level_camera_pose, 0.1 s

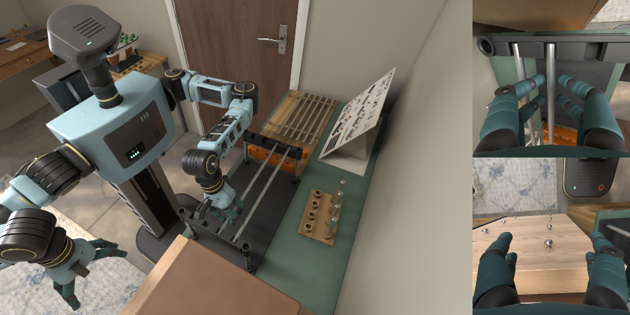R -376 580 167, 0 100 0, 55 0 83, 112, tips 19 -66 131, 19 66 131, -19 66 131, -19 -66 131. L -65 642 339, 23 97 -11, -83 26 50, 18, tips 19 17 131, 19 -17 131, -19 -17 131, -19 17 131. Base. Camera 835, -6 75 66, 100 7 0
R406645292500600500555500583112t500500500i500500500m500500500r500500500 L484660335523597489417526550018t500500500i500500500m500500500r500500500 B500500500

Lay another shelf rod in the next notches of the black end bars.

L484660335523597489417525550020t500502500m500499500r500502500
